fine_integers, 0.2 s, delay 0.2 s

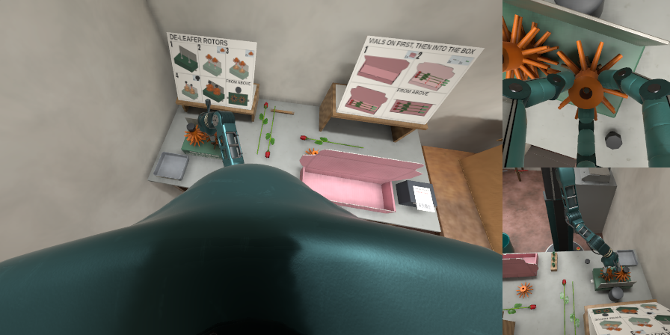R 564 175 166, 29 10 -95, -39 -90 -22, 30, tips 0 -22 152, 20 12 152, -21 12 152. Base. Camera 88 -1 863, 38 -1 -93, -2 -100 0
56444,17463,16636,-28802,6338,-3937,3030,0,-2240,15214,2022,1167,15235,-2130,1230,15217,0,0,0

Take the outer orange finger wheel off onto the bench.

56120,17513,22381,-28804,6347,-3954,1535,0,-1190,14712,472,317,14485,-677,428,14514,-1,0,-1
